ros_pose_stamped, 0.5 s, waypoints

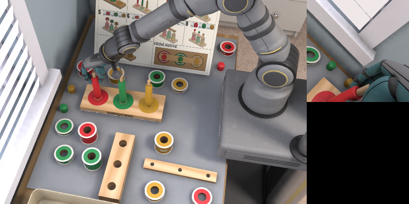R 578 23 895, 0 1 -100, 100 -7 0, 18, tips 13 24 104, 20 54 105, 5 54 104. Base. Camera 296 720 1848, 8 -56 -83, -99 -16 2
pose: {position: {x: 0.5779, y: 0.0228, z: 0.8947}, orientation: {x: -0.730, y: -0.683, z: -0.002, w: 0.004}}
gripper: {position: 0.0175}
thumb: {thumb_x: 0.0126, thumb_y: 0.0236, thumb_z: 0.1043}
index: {index_x: 0.0198, index_y: 0.0538, index_z: 0.1050}
middle: {middle_x: 0.0053, middle_y: 0.0536, middle_z: 0.1045}
base: {forward: 0.0000, left: 0.0000, turn_left: 0.000}

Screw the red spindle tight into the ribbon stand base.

pose: {position: {x: 0.5782, y: 0.0227, z: 0.8947}, orientation: {x: -0.913, y: -0.408, z: -0.001, w: 0.003}}
gripper: {position: 0.0006}
thumb: {thumb_x: 0.0141, thumb_y: 0.0349, thumb_z: 0.1014}
index: {index_x: 0.0187, index_y: 0.0475, index_z: 0.1037}
middle: {middle_x: 0.0054, middle_y: 0.0507, middle_z: 0.1039}
base: {forward: 0.0001, left: 0.0000, turn_left: 0.000}
